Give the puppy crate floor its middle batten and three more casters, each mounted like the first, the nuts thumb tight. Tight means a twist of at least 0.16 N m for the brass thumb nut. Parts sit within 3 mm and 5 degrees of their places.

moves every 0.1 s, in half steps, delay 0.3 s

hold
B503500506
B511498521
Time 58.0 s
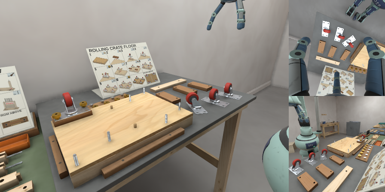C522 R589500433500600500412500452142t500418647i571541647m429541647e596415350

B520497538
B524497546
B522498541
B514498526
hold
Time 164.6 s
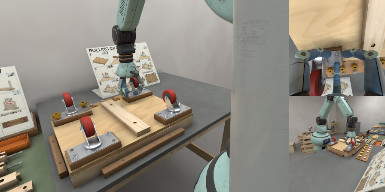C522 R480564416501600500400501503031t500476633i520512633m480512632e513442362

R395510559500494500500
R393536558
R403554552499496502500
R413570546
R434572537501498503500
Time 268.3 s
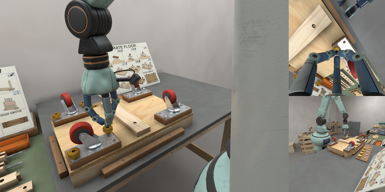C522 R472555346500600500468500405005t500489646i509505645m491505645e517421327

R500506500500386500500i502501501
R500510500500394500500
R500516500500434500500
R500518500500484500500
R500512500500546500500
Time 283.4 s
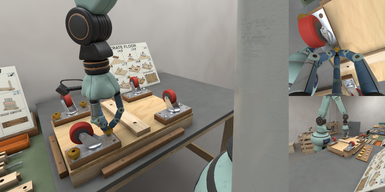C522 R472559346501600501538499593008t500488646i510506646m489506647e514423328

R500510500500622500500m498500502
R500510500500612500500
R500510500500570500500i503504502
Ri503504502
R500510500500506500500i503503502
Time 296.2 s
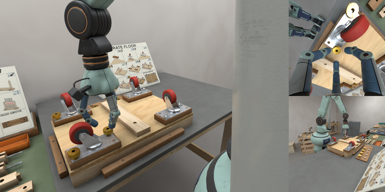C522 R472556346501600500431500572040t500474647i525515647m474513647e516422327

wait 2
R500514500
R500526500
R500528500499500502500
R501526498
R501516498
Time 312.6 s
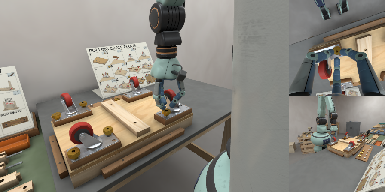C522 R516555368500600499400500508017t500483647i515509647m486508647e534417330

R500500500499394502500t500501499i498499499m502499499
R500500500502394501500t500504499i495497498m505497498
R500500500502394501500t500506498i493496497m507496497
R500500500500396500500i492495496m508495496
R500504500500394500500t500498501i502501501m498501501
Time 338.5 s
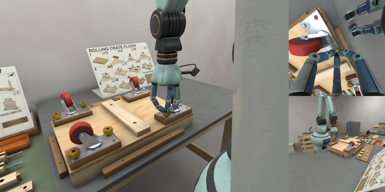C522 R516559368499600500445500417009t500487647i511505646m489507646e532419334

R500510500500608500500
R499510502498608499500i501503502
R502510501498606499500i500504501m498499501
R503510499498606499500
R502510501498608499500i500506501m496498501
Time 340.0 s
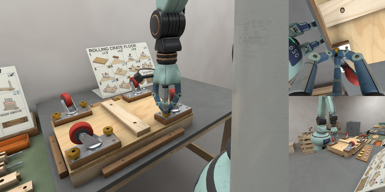C522 R515559368499600500520500598007t500487647i510504646m492507646e532419334

R503508499t500495499i507514503m484500503
R505500498499502497500t500485499i516520502m475505502
R507490499t500486500i519521502m474507502
R504484500t500491500i515509500m487508500
R501482498t500498500i503495499m503504499
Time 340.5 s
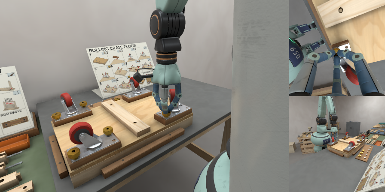C522 R515559368500600500522500597012t500485646i511508646m487505646e532419334

R498488499i497491499m509502499
Ri496492499m509500499
hold
hold
Ri499499500
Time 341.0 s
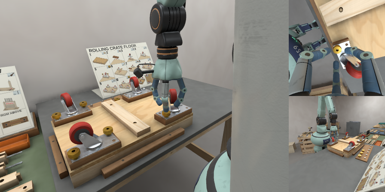C522 R516556368500600500523500597041t500473646i525516647m474513647e534417330

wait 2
R500514500
R500526500
R497530501
R497526501
R500516500
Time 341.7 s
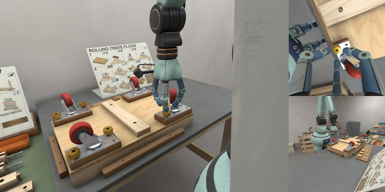C522 R516557368500600500523500597036t500473646i523513647m477513647e534418332

hold
R500500500502500501500
hold
hold
Rt500504500i496497500m504498500
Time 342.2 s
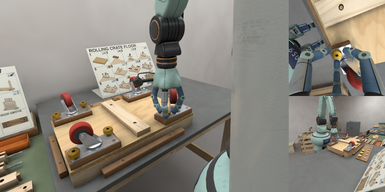C522 R516562368500600500523500597036t500473646i523513647m477513647e531420337

hold
Ri495497500m504498500
Rt500504501i495498500m504498500
Rt500504501i495498500m504498500
Rt500504500i499500500m504498500
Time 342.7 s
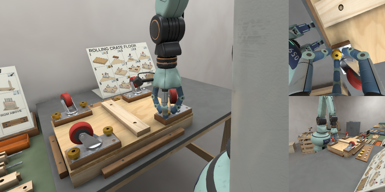C522 R516562368500600500523500597028t500477646i519511647m481511647e531420337

Rt500500499m502499500
Rt500510495i487492493m512493494
Rt500518491i477486486m521488487
Rt500519491i475486485m522487486
R500500500500502500500
R500500500500510500500i477487486
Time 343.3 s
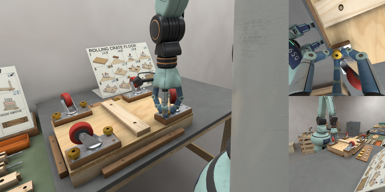C522 R516562368500600500523500597022t500480646i517509647m485509646e531420337

R500500500500518500500
R500500500500520500500
R500498500500520500500t500520490i473486483m523485484
R500498500500520500500t500522488i470485480m525483481
R500500500500518500500t500525487i467484477m527481479
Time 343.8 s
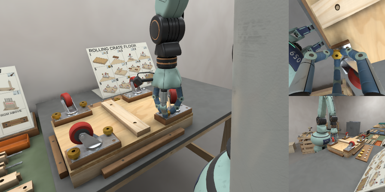C522 R516562368500600500533500594021t500481646i517508647m486510646e531420337

R500500500500518500500i467485477
R498498499500516500500
R500498500500514500500m526480479
R499500502500514500500
R499500502500516500500t500524486i466487477m525479479
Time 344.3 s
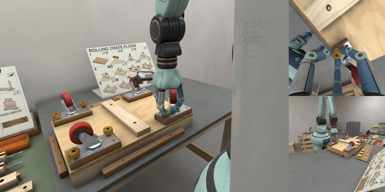C522 R516562368500600500548500588020t500482646i518507647m487511646e531420337

R499498502500514500500
R499498502500514500500
R499500502500514500500
R499500502500512500500i465488477m524478479
R499498502500512500500
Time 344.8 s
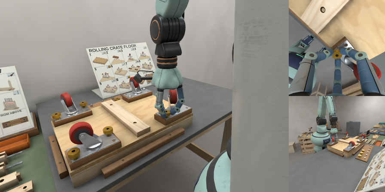C522 R516562368500600500558500582020t500482646i518507646m487511646e531420337

R499498502500512500500
R499500502500510500500
R499498502500510500500t501524487i465489477m524476479
R499498502501510498500
R499500502501510498500
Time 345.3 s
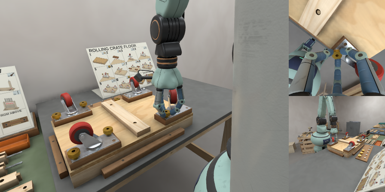C522 R516562368500600500566500575020t500482646i518507646m487511646e531420337

R499498502500510500500
hold
Rt501524487i464489477m524476479
hold
hold
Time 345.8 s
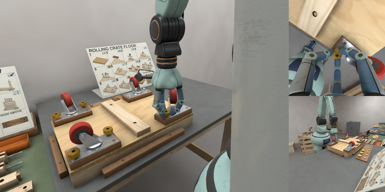C522 R516562368500600500571500570021t500481646i518508647m486511646e531420337

Rt501513494i481493490m514488491
Rt500501500i500499500m501500500
Rt500498500i502501500m498501500
Rt500496500i503502500m496501500
R500500500500502500500t500490499i508506499m490504499
Rt500488500i508507500m488505500
Rt500492500m491503500
Rt500497500i503503500
hold
Rt500501500
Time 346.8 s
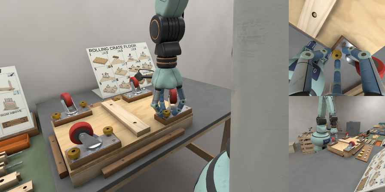C522 R516562368500600500572500569043t500469646i526513647m476516646e531420337

R500490500
R500468500
R505448507500486500500
R513436518500466500500
R519442528500450500500
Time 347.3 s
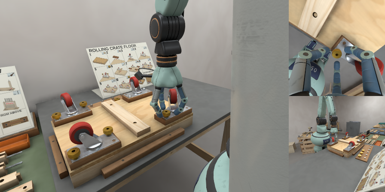C522 R516560368500600500572500569046t500469646i527515646m473516646e531420336

R523464533500438500500
R523486533500436500500
R521500532501440498500
R517512527501452498500
R512524516500468500500
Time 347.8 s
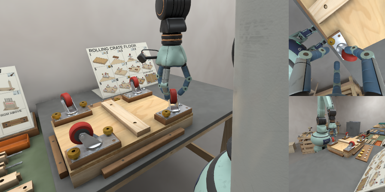C522 R521547375499600500533500595046t500469646i527515646m473516646e538415326

R505522507500462500500
R501510503501436498500
R500500500501414498500
R501500498500408500500
R500500500500404500500
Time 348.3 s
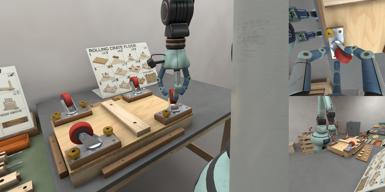C522 R523551379500600500485500599046t500469646i527515646m473516646e537417332

R500500500500406500500
R500500500500406500500
R500500500500406500500
R500500500500406500500m501500501
R500500500500406500500
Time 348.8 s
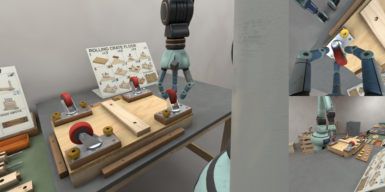C522 R524551379500600500413500550046t500469646i527515646m472515646e537417331

R498500499500406500500
R498500499500404500500
R500500500501404498500m502500500
R500500500501406498500
R500500500500428500500
